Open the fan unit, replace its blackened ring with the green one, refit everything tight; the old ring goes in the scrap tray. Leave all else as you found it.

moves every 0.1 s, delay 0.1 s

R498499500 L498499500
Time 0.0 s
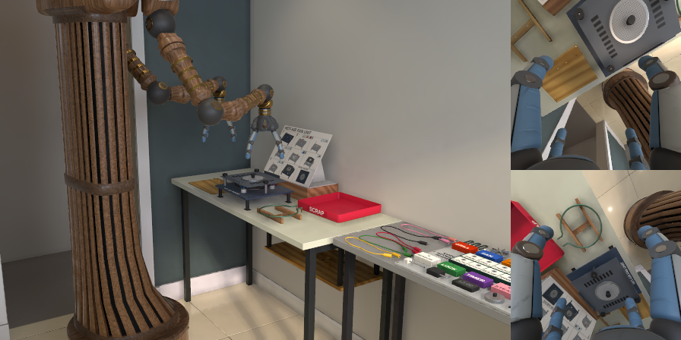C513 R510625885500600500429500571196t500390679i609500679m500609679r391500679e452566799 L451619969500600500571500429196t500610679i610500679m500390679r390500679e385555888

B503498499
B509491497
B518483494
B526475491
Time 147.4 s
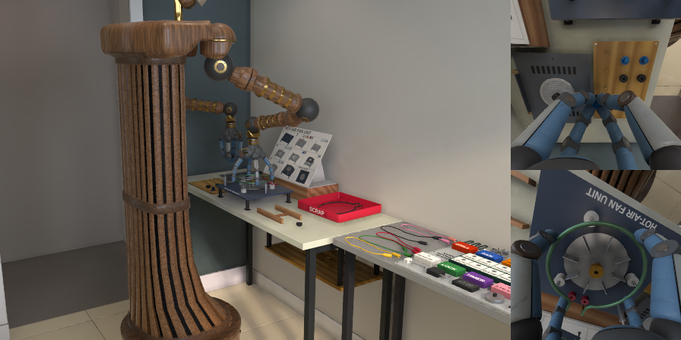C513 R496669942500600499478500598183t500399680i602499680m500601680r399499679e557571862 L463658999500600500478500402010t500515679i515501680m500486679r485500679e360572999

R500503499 Lt499490495
R500505499 Lt499489494
R500507499
R500507499 Lt499489494
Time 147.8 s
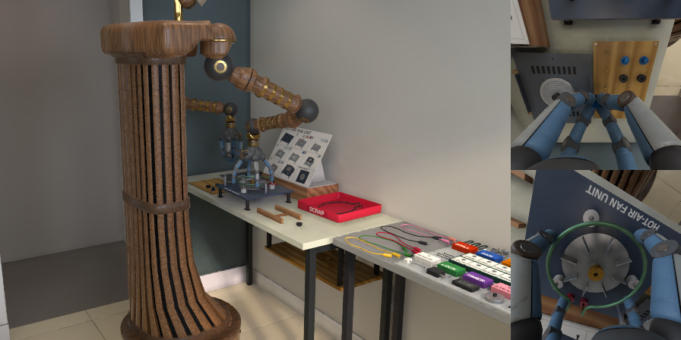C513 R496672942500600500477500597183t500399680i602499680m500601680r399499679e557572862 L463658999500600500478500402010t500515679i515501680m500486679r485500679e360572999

R500507498 Lt499490494
R500507498 Lt499490494
R500506498 Lt499490495r517500490
Lt499490495i484500491
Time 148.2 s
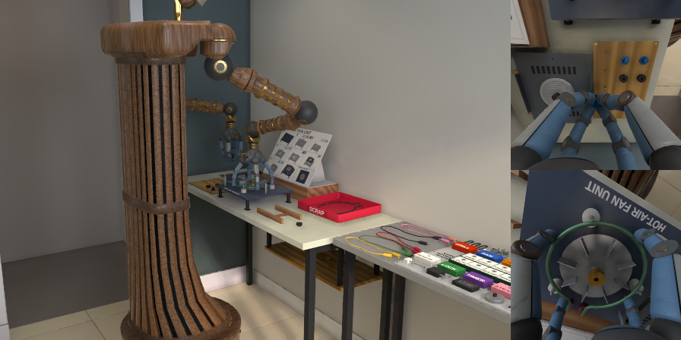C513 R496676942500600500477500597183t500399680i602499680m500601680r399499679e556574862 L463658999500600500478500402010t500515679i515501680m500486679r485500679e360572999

hold
Lt499489494
hold
R499500499t501507501i484502503m499484503r515502503
Rt500501501i497500501m500497501r503500501
Rt500499500i501500500m500501500r499500500
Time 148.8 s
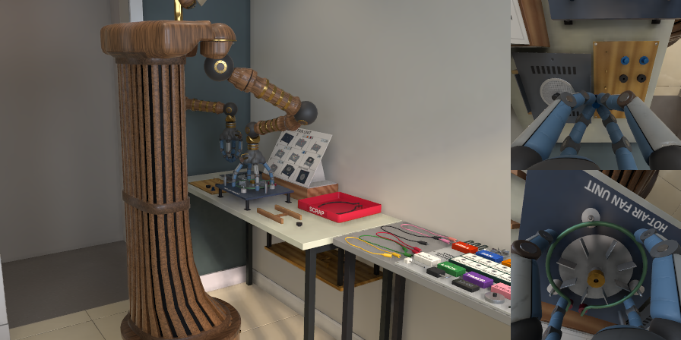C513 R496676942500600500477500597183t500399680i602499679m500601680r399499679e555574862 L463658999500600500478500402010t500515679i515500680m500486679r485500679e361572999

Rt500499500i502500500m500501500r499500500
Rt500498500i502500500m500502500r498500500
Rt500498500i502500500m500502500r498500500
Rt500494500i504500500m500505500r494501500
hold
Rt500496499i503501500m500503500
Rm500501500
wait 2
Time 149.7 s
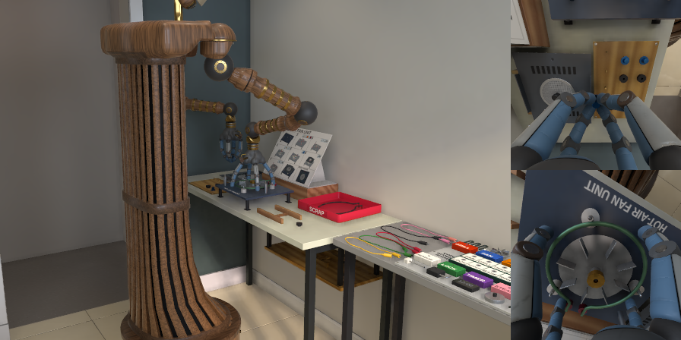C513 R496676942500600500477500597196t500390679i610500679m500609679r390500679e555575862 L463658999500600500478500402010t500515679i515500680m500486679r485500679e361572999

R500490499
R500480499e506488503
R500471498
R502465495
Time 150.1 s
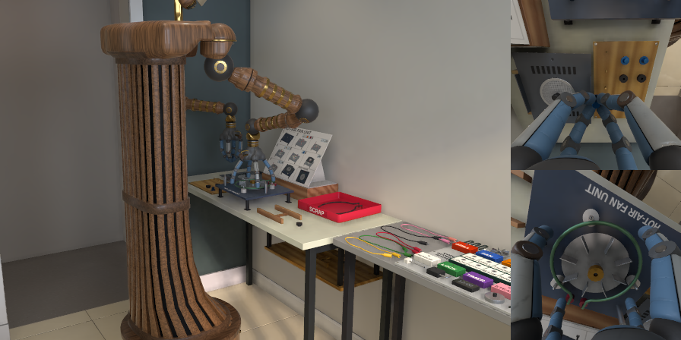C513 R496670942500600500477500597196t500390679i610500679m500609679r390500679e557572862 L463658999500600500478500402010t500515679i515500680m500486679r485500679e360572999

R508464484
R514468471
R519479461e516480463
R523491454t500503500i497500500m500498500r503500500 L501499496
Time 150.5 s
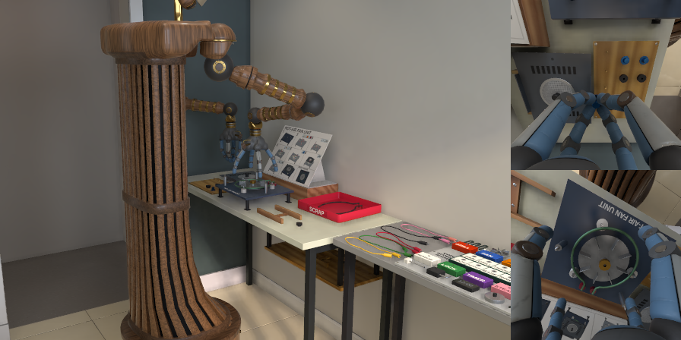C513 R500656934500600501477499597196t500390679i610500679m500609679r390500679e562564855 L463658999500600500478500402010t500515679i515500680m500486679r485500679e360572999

R525498452t500509500i492500500m500492500r508500500 L504499487
R524500453499500500500t500512500i489500500m500489500r512500500 L508499476
R524500453t500510500i489500500m500489500r511500500e505482451 L513499465e519509499
R524500453t500508500i489500500m500489500r511500500e503479450 L516499456e525511499
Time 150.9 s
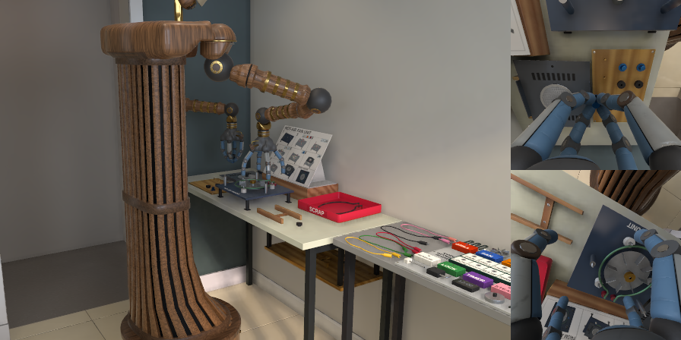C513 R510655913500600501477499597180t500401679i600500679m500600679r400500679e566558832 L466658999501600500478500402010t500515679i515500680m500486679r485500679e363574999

R524500453t500505500i490500500m500489500r511500500e500479448 L517499452e528514497
R524500453t500505500i490500500m500489500r511500500e497478448 L518500450e531517496
R524499453t500506500i489500500m500489500r511500500 L517499450e533517495
R523499453t500507500i489500500m500489500r511500500 L517499451e534517492
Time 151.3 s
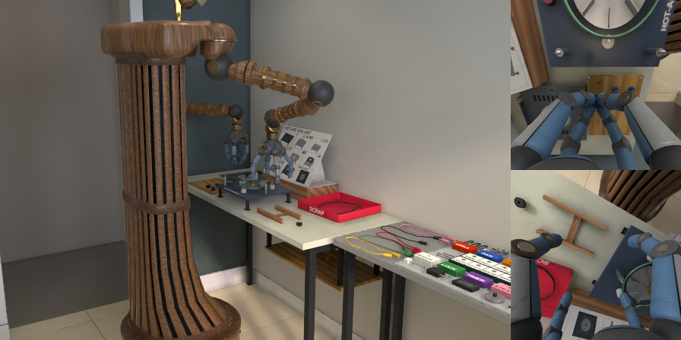C513 R521655892500600501477499597159t500408679i588500679m500587679r414500679e566548808 L474658988500600500478500402010t500515679i515500680m500486679r485500679e374580999

R523499454t500508500i489500500m500489500r511500500 L518501452e535517490
R523500454t500508500i489500500m500489500r511500500 L516505454e535518488
R524500454t500509500i489500500m500489500r512500500 L512515464e526517488
R524499454t500509500i489500500m500489500r512500500 L507522477
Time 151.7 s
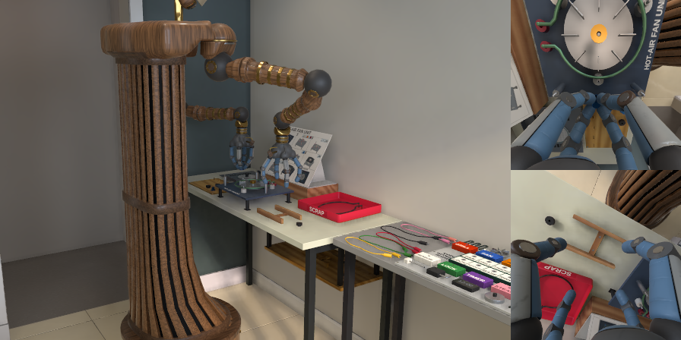C513 R531655870500600500477500597136t500418679i574500679m500574679r427500679e559536785 L481660967500600500478500402010t500515679i515500680m500486679r485500679e389588999

R522499456t500509500i488500500m500488500r512500500 L502519490
R519499462t500509500i488500500m500488500r512500500 L499512498
R510499478t500510500i488500500m500488500r512500500 L499506501
R502499494t500512500i487500500m500487500r513500500
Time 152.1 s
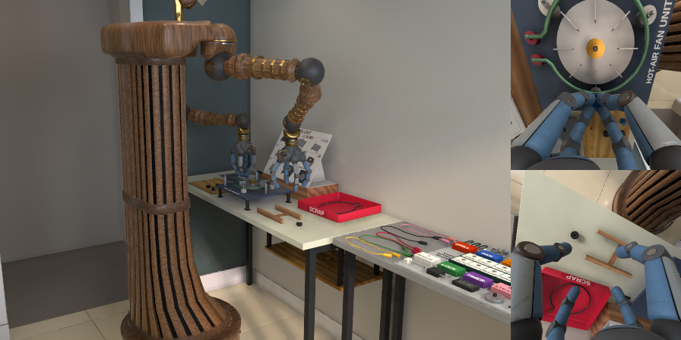C513 R541655852500600500477500597111t500429679i561500679m500560679r441500679e550525768 L482668963500600500478500402010t500515679i515500680m500486679r485500679e393592999

Rt500512500i487500500m500487500r513500500
Rt500512500i487500500m500487500r513500500
Rt500513500i487500500m500487500r513500500
Rt500513499i487500499m500487499r513500499 L498499500
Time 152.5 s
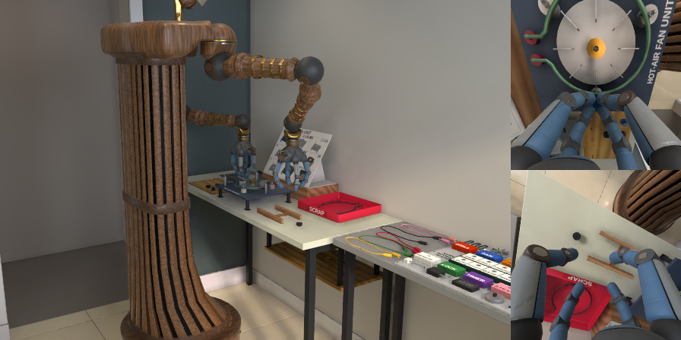C513 R541655852500600500477500597085t500443679i547500679m500547679r454500679e549524767 L483668963500600500478500402010t500515679i515500680m500486679r485500679e393593999

R497498500t500513499i486500499m500486499r513500499 L497499500
R497498502t500513500i488500500m500488500r507500500 L497499501
R498499502t500511500i495500500m500495500r505500500
Rt500511500i496500500m500496500r504500500
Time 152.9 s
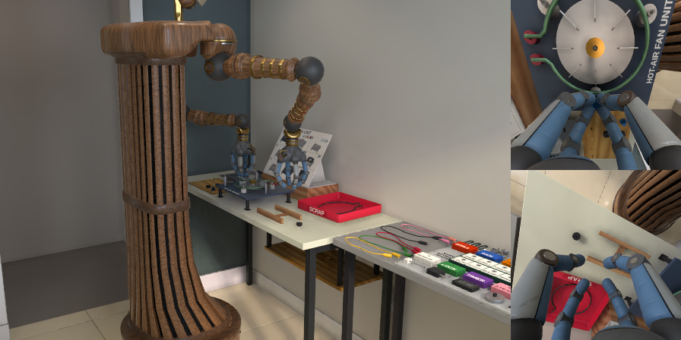C513 R541655852500600500477500597053t500459679i532500679m500532679r468500679e550524768 L482668963500600500478500402010t500515679i515500680m500486679r485500679e392593999

Rt500501500i496500499m500496499r504500499
Rt500504498i489500496m500490496r510500496
Rt500503500i499500500m500499500r501500500
Rm500502501 L498499500
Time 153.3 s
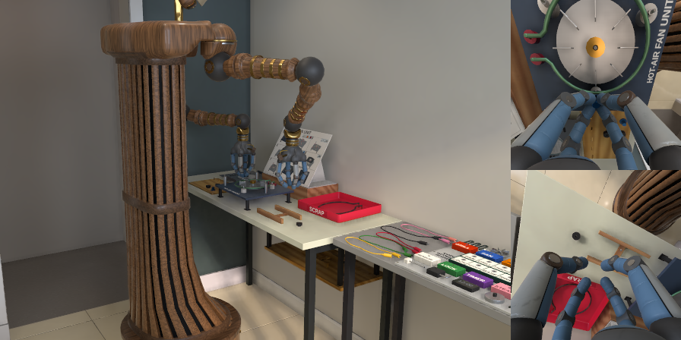C513 R541655852500600500477500597037t500467678i524500677m500524677r475500677e550524768 L482668963500600500478500402010t500515679i515500680m500486679r485500679e392593999

Rt500503501
Rt500501499i498500499m500498499r502500499
Rt500507497i489500495m500489495r511500495
Rt500501500i501500500m500501500r499500500
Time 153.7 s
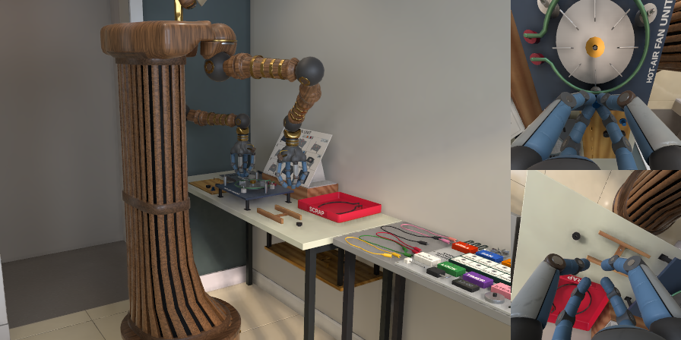C513 R541655852500600500477500597035t500471678i526500678m500526678r474500678e550524768 L482668963500600500478500402010t500515679i515500680m500486679r485500679e392593999

Rr496500502 L499501501
L499503502
Rt500499501 L498504501
L498504500
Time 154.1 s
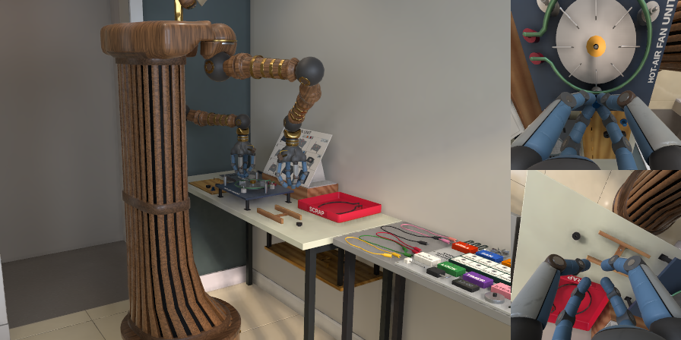C513 R541655852500600500477500597035t500472678i527500678m500527678r473500679e550524768 L482669964500600500478500402010t500515679i515500680m500486679r485500679e392593999

L499504500
L499503500
hold
hold
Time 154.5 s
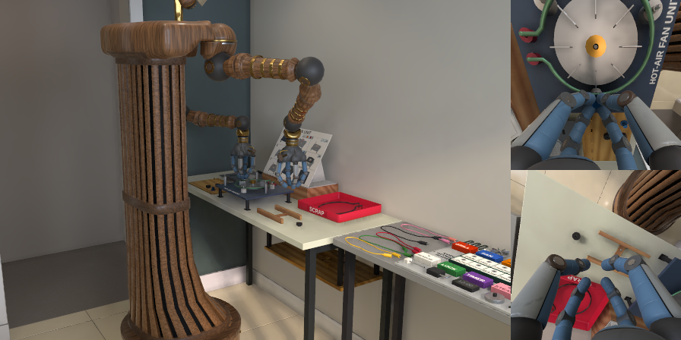C513 R541655852500600500477500597036t500472679i527500678m500527678r472500679e550524768 L482671964500600500478500402010t500515679i515500680m500486679r485500679e392593999

hold
L498500501t499482490i474500484m500524485r526501483
L499501501t499474482i463500472m500536473r537500471
L499504500t499473481i461500470m499537471r539500469
L498506500t499473481
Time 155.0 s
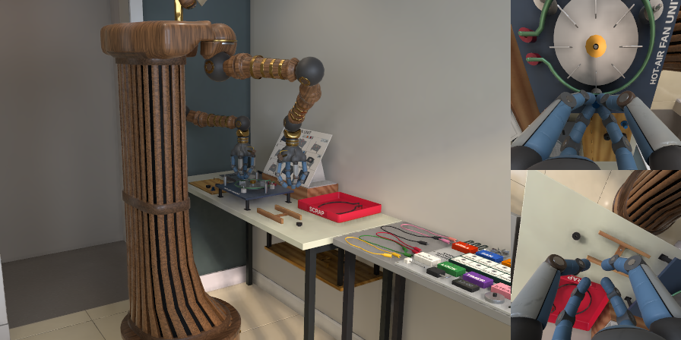C513 R541655852500600500477500597036t500472679i527500678m500527678r472500679e550524768 L482671964500600500478500402009t500514678i515500680m500486679r485500679e392593999

L498508501t499474482i460500469m499538471
L499511501t499474482
L499513501m500539470r538500470
L498515500e501502499
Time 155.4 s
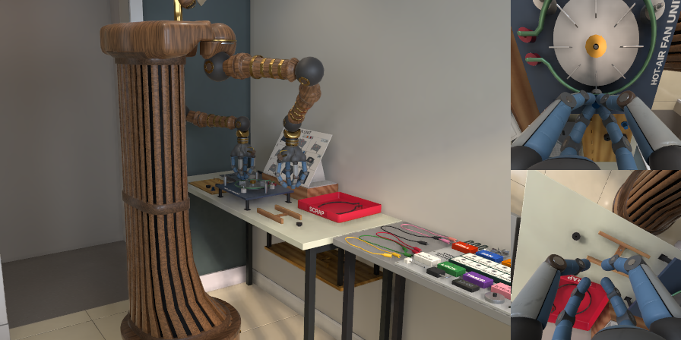C513 R540655852500600500477500597036t500472679i527500678m500527678r472500679e550524768 L482671964501600500478501403009t500514678i514500679m500486679r484500679e392594999

L498516500
hold
L498511501
L498507501
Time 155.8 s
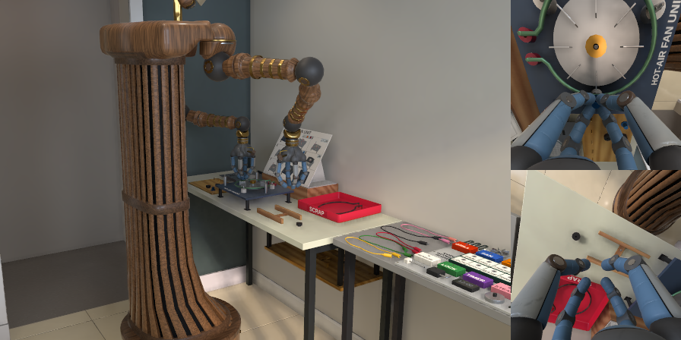C513 R540655852500600500477500597036t500472679i527500678m500527678r472500679e550524768 L482671964501600501478501402009t500514678i515500680m500486679r485500679e392593999

L498502500
L498499500
L498498500
hold
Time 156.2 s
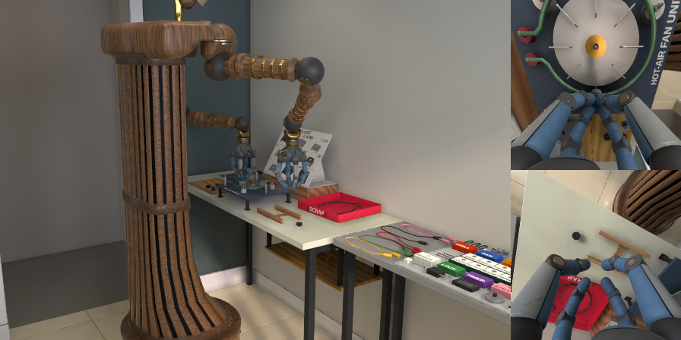C513 R541655852500600500477500597036t500472679i527500678m500527678r472500679e550524768 L482671964500600500478500402009t500514678i514500680m500486679r485500679e392593999

hold
hold
L499498500499501500500t500480487i468500478m500531479r530500479
Lt500493496i488500494m500511494r511500494
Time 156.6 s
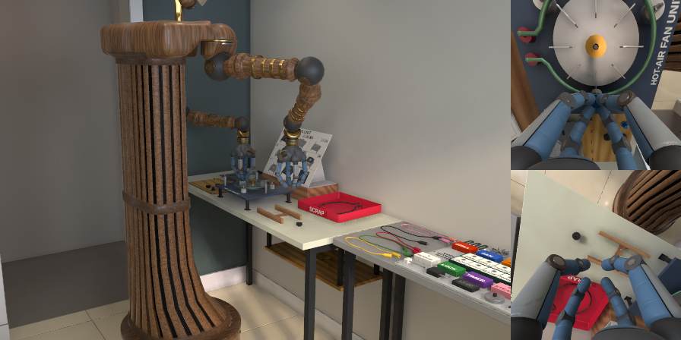C513 R541655852500600500477500597036t500472679i527500678m500527678r472500679e550524768 L482671964500600500478500403009t500514678i515500680m500486679r485500679e392593999

Lt500501500i501500500m500499500r499500500
Lt500501500i502500500
Lt500501500i502500500m500498500r498500500
L498499501t500501499i502500499m500498499r498500499
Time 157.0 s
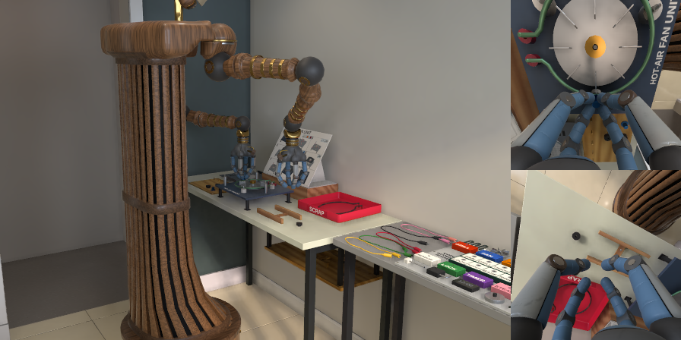C513 R541655852500600500477500597036t500472679i527500678m500527678r472500679e550524768 L482671963500600500477500403013t500517679i516500680m500484680r483500679e392593999

Lt500505499i507500499m500494499r494500499
Lt500510499i509500499m500491500r492500500
hold
Lt500504500
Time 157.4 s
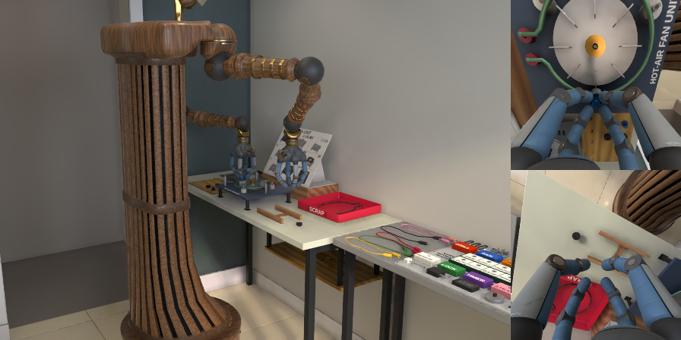C513 R541655852500600500477500597036t500472679i527500678m500527678r472500679e550524768 L482671964500600500477500403027t500524678i523500679m500478679r477500679e392593999

Lt500500501m500498500
hold
L499500500
hold
L499500500
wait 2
L498489500
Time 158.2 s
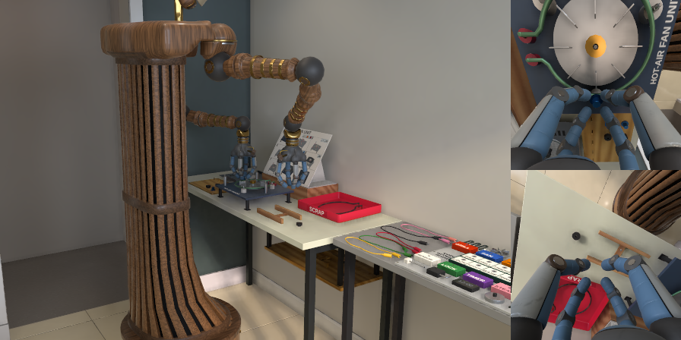C513 R541655852500600500477500597036t500472679i527500678m500527678r472500679e550524768 L482671964500600500477500403032t500526679i526500679m500474679r475500679e392593999

L496477501
L486473505e492488510
L475474510
L464483515
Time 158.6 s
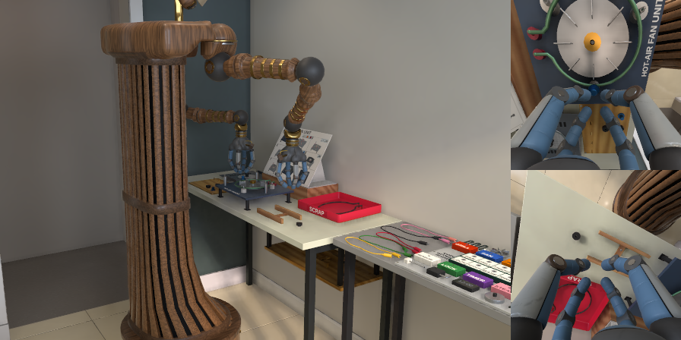C513 R541655852500600500477500597036t500472679i527500678m500527678r472500679e550524768 L478662965501600500477500403032t500525679i526500679m500474679r475500679e390590999

L456493518
L453498519e451483505
L453500518e451480504
L454503518e451480500
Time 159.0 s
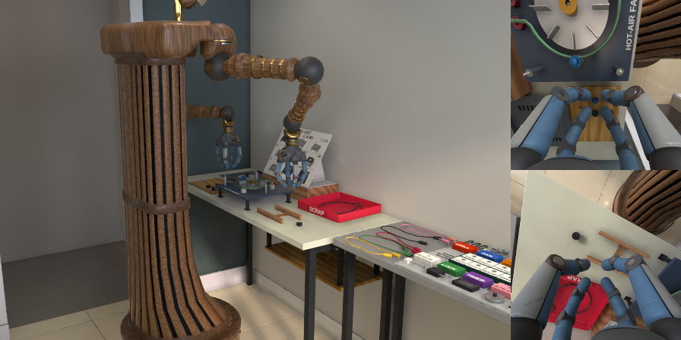C513 R540654852500600500477500597036t500472679i527500678m500527678r472500679e550524768 L460658974501600500477500403032t500525679i526500679m500474679r475500679e370584999

L456507518e453481497
L463519515e461488493
L472533511e473498490
L484542507500499501500e489507491
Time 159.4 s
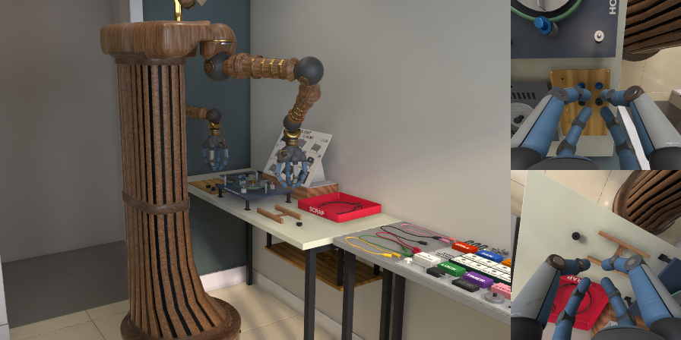C513 R540655852500600500477500597036t500472679i527500678m500527678r472500679e550524768 L442665981501600499477500403032t500525679i526500679m500474679r475500679e348576999

L493544502e500514491
L498537500e504514493
L500527499
L499514499
